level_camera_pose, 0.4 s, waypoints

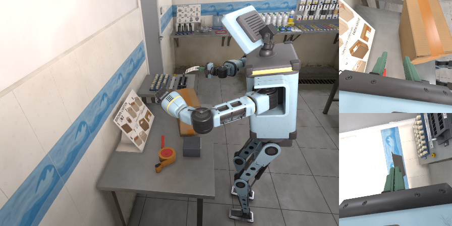R 188 704 1654, -80 5 60, 8 100 1, 0. L -65 744 1201, 6 73 68, 98 8 -18, 40. Base. Camera 1044, -4 56 83, 100 7 0
R547676664420505560508600501000 L484686550506573568598508482040 B500500500

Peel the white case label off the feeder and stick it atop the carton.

R540675648407527524531594515000 L491684555504578562577537448000
